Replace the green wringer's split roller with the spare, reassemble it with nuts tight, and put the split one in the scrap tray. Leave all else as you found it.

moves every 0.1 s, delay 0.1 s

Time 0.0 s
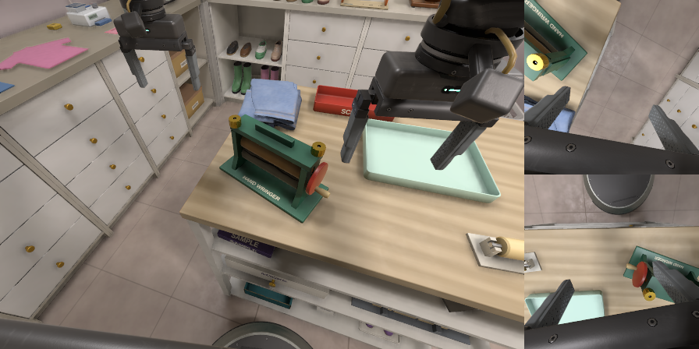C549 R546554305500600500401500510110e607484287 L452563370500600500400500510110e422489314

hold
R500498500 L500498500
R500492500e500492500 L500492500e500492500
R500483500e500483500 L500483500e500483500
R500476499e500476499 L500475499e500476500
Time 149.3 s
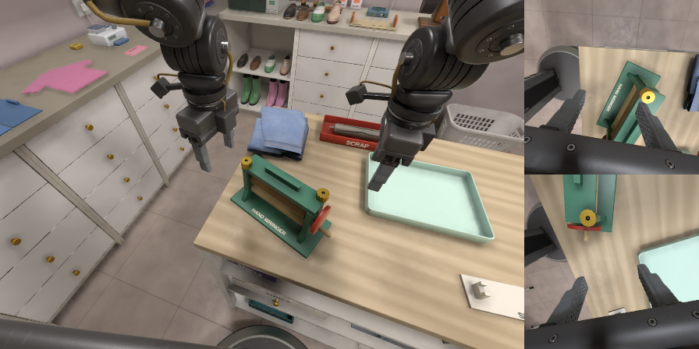C549 R559584325500600500538500593070e609493294 L480584337500600500549500587070e423494319

done
